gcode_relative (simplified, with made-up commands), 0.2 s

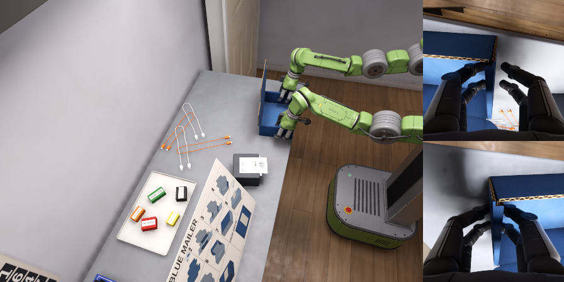R 645 -95 30, 20 12 -97, -12 99 10, 2, tips 18 -10 145, 18 8 146, -18 9 145, -18 -10 146. L 618 136 37, 26 -5 -96, -12 99 -8, 23, tips 18 20 147, 18 -20 146, -18 -19 146, -18 19 147. Base. Camera 579 966 1036, 27 -55 -79, -94 -32 -9

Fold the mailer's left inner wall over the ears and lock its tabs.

T1 G91 G1 X0.0 Y0.0 Z0.0 A0.0 B0.0 C0.0 S0.0
T2 G91 G1 X-0.5 Y-0.1 Z-0.3 A0.0 B0.0 C0.0 S23.5
